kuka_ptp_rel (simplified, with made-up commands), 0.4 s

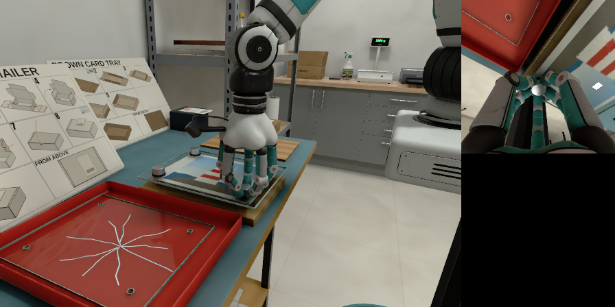R joints -44 21 117 0 41 148, 391 323 61, -1 0 -100, -25 -97 0, 20, tips 0 -17 145, 17 -6 145, 10 15 145, -11 15 146, -16 -5 145. Torso joints 662. Base. Camera 168 779 315, 46 -82 -34, -87 -50 3

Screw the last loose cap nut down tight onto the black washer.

PTP_REL {A1 -0.08, A2 0.02, A3 -0.03, A4 -0.31, A5 -0.01, A6 9.36}
GRIP(22.1)
SET_thumb({thumb_x 0.0, thumb_y -10.0, thumb_z 4.8})
SET_index({index_x 12.1, index_y -5.2, index_z 6.2})
SET_middle({middle_x 7.3, middle_y 10.5, middle_z 6.1})
SET_ring({ring_x -8.6, ring_y 10.8, ring_z 6.9})
SET_little({little_x -13.0, little_y -1.4, little_z 6.0})
